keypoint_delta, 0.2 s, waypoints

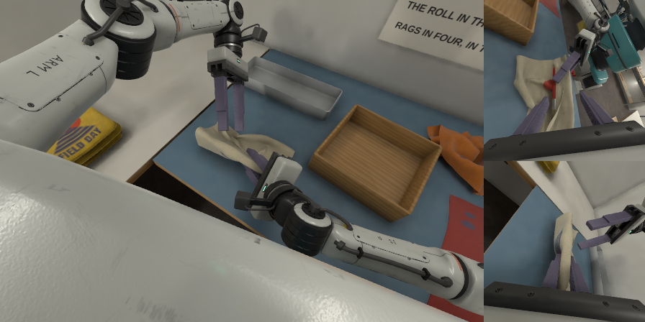R 20 460 296, -30 50 81, 40 -71 58, 20. L -24 412 359, 4 63 -78, -40 -70 -58, 78. Base. Head 22 58. Camera 509, 0 85 53, 100 0 0

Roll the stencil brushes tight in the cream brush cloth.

R500500500502495503498504496 L502507497498498498502504504 B500500500
